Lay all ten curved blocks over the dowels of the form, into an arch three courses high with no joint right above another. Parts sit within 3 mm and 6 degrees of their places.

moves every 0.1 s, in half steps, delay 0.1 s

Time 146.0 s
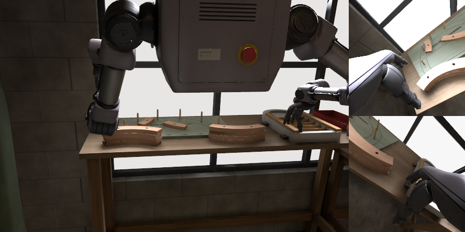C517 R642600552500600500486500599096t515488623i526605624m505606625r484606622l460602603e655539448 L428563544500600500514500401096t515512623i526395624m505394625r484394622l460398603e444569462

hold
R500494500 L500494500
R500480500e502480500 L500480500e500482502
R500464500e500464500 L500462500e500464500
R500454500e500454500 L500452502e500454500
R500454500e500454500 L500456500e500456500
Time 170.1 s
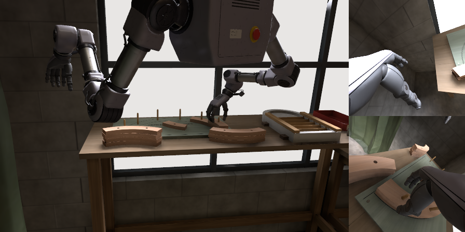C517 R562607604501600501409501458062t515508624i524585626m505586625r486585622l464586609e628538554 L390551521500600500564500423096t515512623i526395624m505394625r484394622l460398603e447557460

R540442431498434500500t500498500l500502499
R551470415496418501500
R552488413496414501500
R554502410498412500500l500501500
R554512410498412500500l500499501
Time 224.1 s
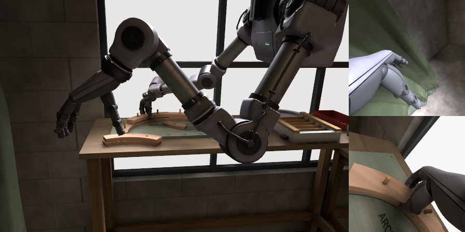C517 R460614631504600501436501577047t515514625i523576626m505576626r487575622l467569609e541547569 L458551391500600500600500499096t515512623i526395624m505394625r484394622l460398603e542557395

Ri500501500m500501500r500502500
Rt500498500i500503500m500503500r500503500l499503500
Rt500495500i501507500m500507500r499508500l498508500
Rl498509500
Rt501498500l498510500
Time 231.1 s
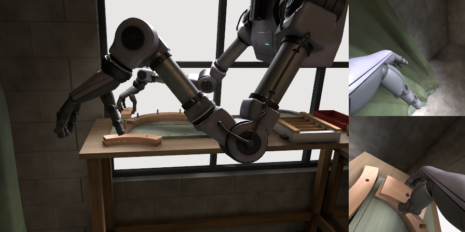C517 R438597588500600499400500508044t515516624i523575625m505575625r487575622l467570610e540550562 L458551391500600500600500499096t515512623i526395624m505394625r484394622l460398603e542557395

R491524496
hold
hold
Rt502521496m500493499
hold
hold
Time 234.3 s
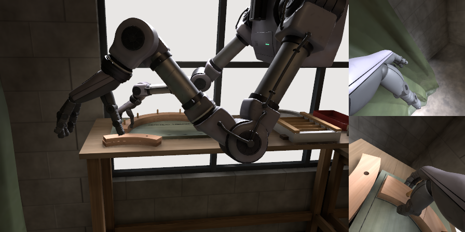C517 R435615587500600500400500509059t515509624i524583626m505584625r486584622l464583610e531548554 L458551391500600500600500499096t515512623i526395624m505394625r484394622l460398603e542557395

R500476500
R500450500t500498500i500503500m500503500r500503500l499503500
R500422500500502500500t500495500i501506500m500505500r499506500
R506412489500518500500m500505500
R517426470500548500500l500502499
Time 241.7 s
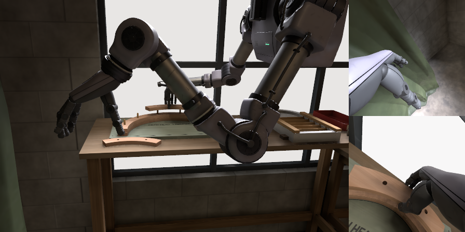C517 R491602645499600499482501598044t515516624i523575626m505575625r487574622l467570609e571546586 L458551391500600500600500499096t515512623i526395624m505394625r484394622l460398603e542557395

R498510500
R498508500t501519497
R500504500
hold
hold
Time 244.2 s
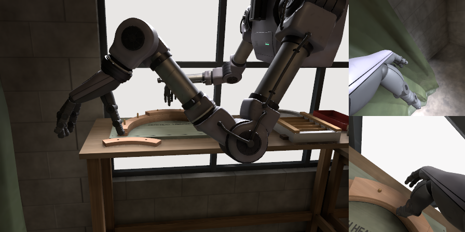C517 R491595645500600500483500598070t515505625i524589626m505589625r485589622l464587609e572543589 L458551391500600500600500499096t515512623i526395624m505394625r484394622l460398603e542557395

hold
R500500500
hold
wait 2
B499503499
B498513495
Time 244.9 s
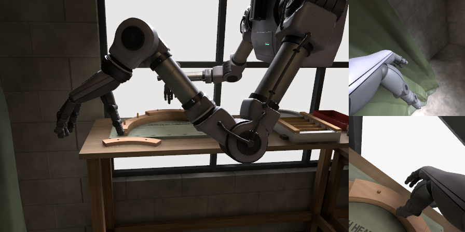C517 R491593645500600500483500598070t515505625i524589626m505589625r485589622l464587609e573542590 L458551391500600500600500499096t515512623i526395624m505394625r484394622l460398603e542557395

B497525491
B497528490
B497519493
hold
hold
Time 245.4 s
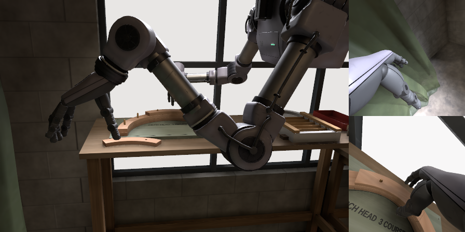C517 R497594637500600500485500599070t515505625i524589626m505589625r485589622l464587609e577542581 L457551384500600500600500496096t515512623i526395624m505394625r484394622l460398603e541557386

hold
hold
hold
R497500484500504500500i500501500m500499500r500499500
R491500463500506500500t500503500i500497500m500497500r500497500
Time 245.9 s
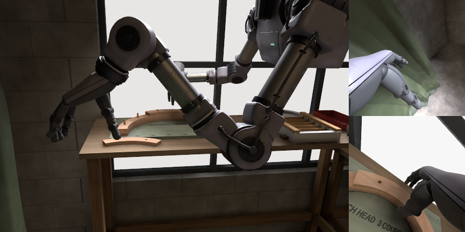C517 R497593638500600500485500599070t515505625i524589626m505589625r485589622l464587609e577542581 L458551385500600500600500496096t515512623i526395624m505394625r484394622l460398603e541557386

R483500434500510500500t501505500i500498500m500499500
R479500410500516500500t501518499i499492500m500496499
R475502389500520500500t500501500i500499500m500499500
R473502379500522500500t500496500
R472500375500522500500
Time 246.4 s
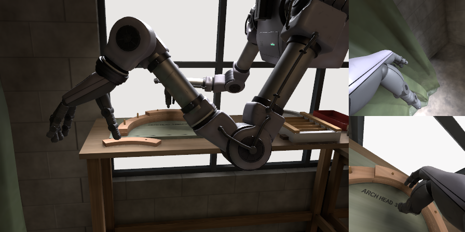C517 R492593616500600500499500600057t515514625i524585626m505586625r486587622l464587609e572551570 L458551385500600500600500496096t515512623i526395624m505394625r484394622l460398603e541557386

R472500375500522500500
R470502375498522498500
R470502375498522498500
R473506379500522498500
R473516379500522500500
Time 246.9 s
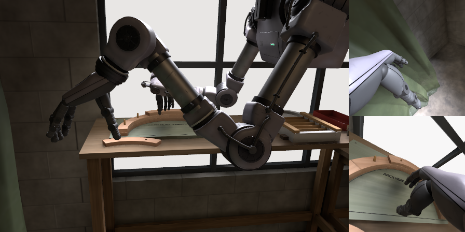C517 R484593584500600500519500598064t515508625i524586626m505587625r486587622l464587609e558562542 L457551385500600500600500496096t515512623i526395624m505394625r484394622l460398603e541557387

R473538383500522500500
R476560397500518500500
R484580426500512500500
R492588457498508500500
R496574480
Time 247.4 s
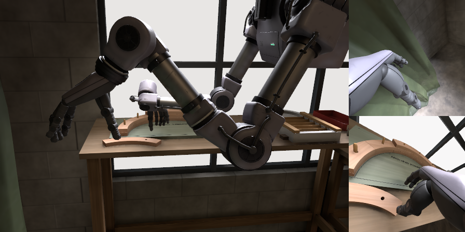C517 R478607558500600501534499594064t515508625i524586626m505587625r486587622l464587609e549562518 L457551385500600500600500496096t515512623i526395624m505394625r484394622l460398603e541557386

R498552492
R500524500
R500508502500500500500
hold
hold
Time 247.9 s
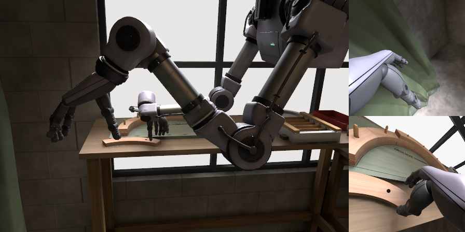C517 R478617557500600500535500594064t515508625i524586626m505587625r486587622l464587609e548561517 L458551385500600500600500496096t515512623i526395624m505394625r484394622l460398603e541557386

hold
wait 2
R500486500
R500470500
R500448500
R500432500
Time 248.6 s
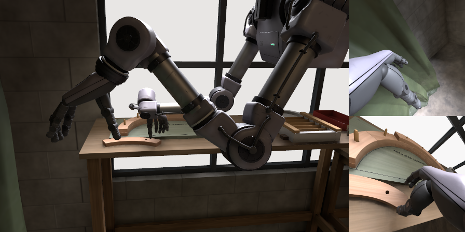C517 R478613557500600500535500594064t515508625i524586626m505587625r486587622l464587609e549562517 L458551385500600500600500496096t515512623i526395624m505394625r484394622l460398603e541557386

R500422500
R500426500
R500440500
R498458500
R500480500
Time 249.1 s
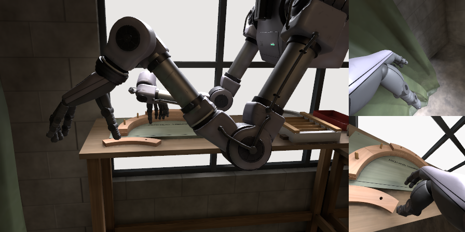C517 R478595557500600500535500594064t515508625i524586626m505587625r486587622l464587609e548561516 L457551385500600500600500496096t515512623i526395624m505394625r484394622l460398603e541557386

hold
hold
hold
B500500501
B501500509
B503501521
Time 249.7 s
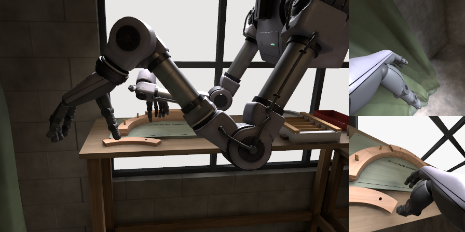C517 R478593556500600500535500594064t515508625i524586626m505587625r486587622l464587609e547561516 L458551385500600500600500497096t515512623i526395624m505394625r484394622l460398603e541557386

B503502526
B502501518
hold
hold
hold
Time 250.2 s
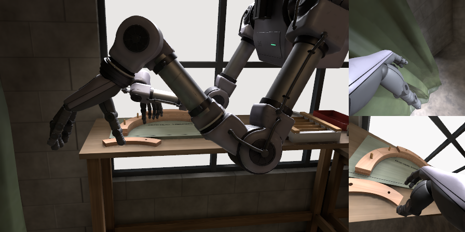C517 R471593549500600500530500595064t515508625i524586626m505587625r486587622l464587609e543561513 L461551377500600500600500502096t515512623i526395624m505394625r484394622l460398603e545557383

hold
hold
R508504511500504500500
R519514523500506500500
R524540530500508500500
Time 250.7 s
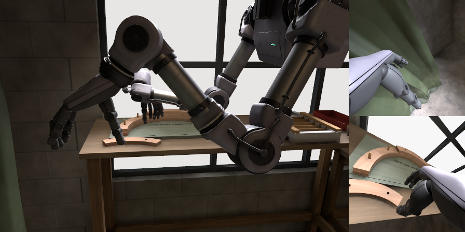C517 R472594551500600500532500595064t515508625i524586626m505587625r486587622l464587609e543561514 L461551377500600500600500502096t515512623i526395624m505394625r484394622l460398603e544557383

R524566528500508500500
R518584519
R510586510500502500500
R505568503
R500544502
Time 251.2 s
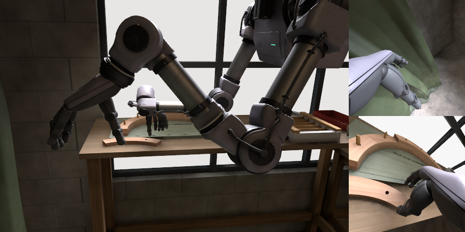C517 R477612556501600500536500593064t515508625i524586626m505587625r486587622l464587609e548563518 L461551377500600500600500502096t515512623i526395624m505394625r484394622l460398603e544557383

R500524500
hold
hold
hold
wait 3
R500514500
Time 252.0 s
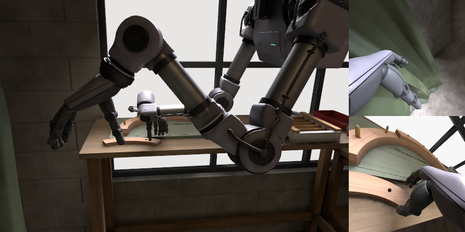C517 R477616556500600500536500593064t515508625i524586626m505587625r486587622l464587609e548563518 L461551377500600500600500502096t515512623i526395624m505394625r484394622l460398603e544557383

R500528500t500501500i500499500m500498500r500498500l500498500
R500534500t500505500i500496500m500495500r500495500l501494500
R498528500t500508500i499493500m500492500r501492500l502492500
R500518500t500510500i499490500m500490500l501495500
Rt500504500i500496500m500495500r500495500l501495500
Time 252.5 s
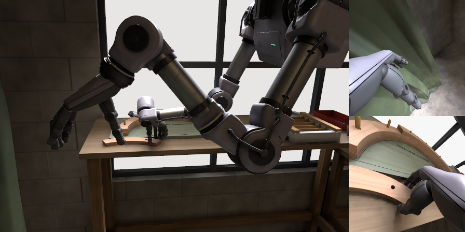C517 R477623556500600500536500593052t515514625i524581626m505580625r486580622l465580609e548563518 L461551377500600500600500502096t515512623i526395624m505394625r484394622l460398603e544557383

Rt500503500i500495500m500500499r500495500l501496500
R500500500t500507499i500496499m500498499r501494500l501494500
Rt501524495i499488498m500493499
R500500500t503538488i498480496m500489498r500495499
R500500490t504540486i498479495m500489497r500494499
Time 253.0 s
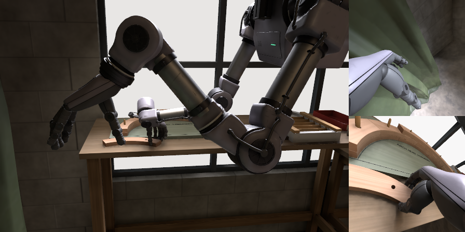C517 R477623556500600500536500593045t515517624i523576625m505577625r487575622l467573609e548563518 L461551377500600500600500502096t515512623i526395624m505394625r484394622l460398603e544557383

R502500477t503537488m500488497l500499500
R503500465t503531491i499481496m500489498r500495499l501498500
R503500461t502525494i499485497m500491498
R501500465500500500500t501519496i499488498m500493499r500497499
R501500471t500512498i499492499m500495499r500498500
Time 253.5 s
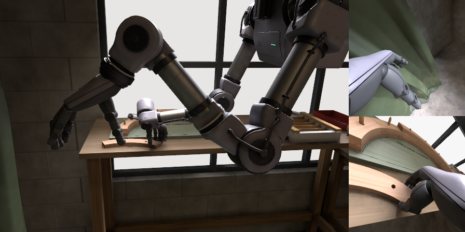C517 R477623549500600500536500593044t516518624i523577626m505577625r487575622l467571609e548563514 L461551377500600500600500502096t515512623i526395624m505394625r484394622l460398603e544557383

R501500484t500504500i500497500m500498500r500499500
R501500494t500501500i500501500m500501500r500501500l500501500
Rt500501500
Rt499501500i500501500m500501500r500502500l500502500
Rt499500500i500501500m500501500l500502500
Rt500498500i500503500m500503500r500503500l499504500
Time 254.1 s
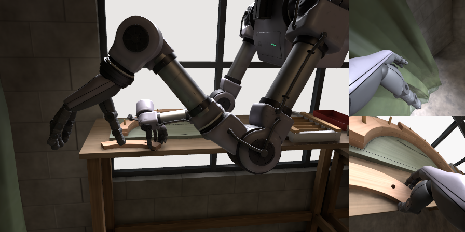C517 R478623546500600500536500593049t516515625i523579626m505579626r487577622l467572609e548563511 L461551377500600500600500502096t515512623i526395624m505394625r484394622l460398603e544557383

Rt500493499i501507500m500507500r499506500l498508500
Rt500490500i501508500m500509500r499509500l498511500
Rt499493500l498508500
Rt499497500i500501500m500502500l499503500
Rm500499500l499503500
Rt500501500
hold
